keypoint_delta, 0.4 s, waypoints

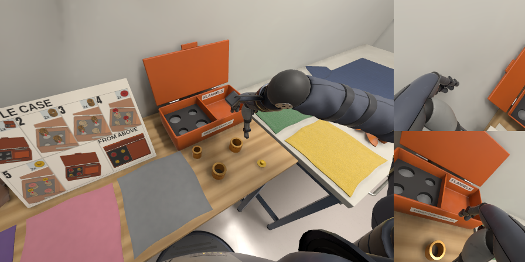R 146 373 355, 0 100 0, -15 0 99, 96, tips 15 -12 123, 24 105 124, 6 106 125, -10 40 66, -21 39 60. L -189 -13 452, 0 100 0, 14 0 -99, 96, tips 15 12 123, 21 -106 124, 4 -106 125, -13 -107 122, -28 -104 102. Base. Head -8 50. Camera 1385, 0 77 64, 100 0 0

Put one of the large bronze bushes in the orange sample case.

R508534502518500525483499478t500514501i500485501m500487500r500500499l500500500 B500500500
